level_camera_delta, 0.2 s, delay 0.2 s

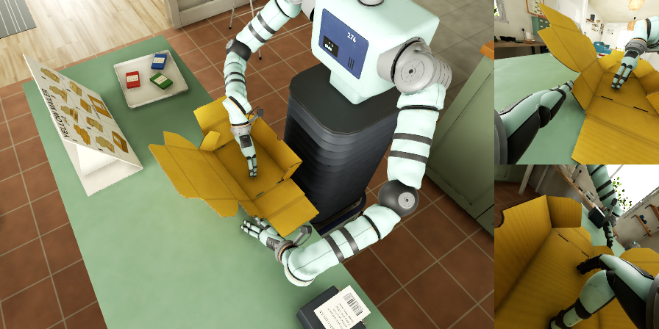R -2 943 650, 0 100 -2, 25 -2 -97, 81, tips 13 -10 103, 18 90 104, 4 91 105. L 68 939 418, 20 65 73, 98 -8 -20, 25, tips 46 -87 62, 22 -121 81, 4 -129 85. Base. Camera 1775, -1 83 56, 100 1 0

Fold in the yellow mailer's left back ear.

R500506500503500500500t501504501i500500500m498499502 L532495526491509506499t499500500i500501501m500500500 B500500500
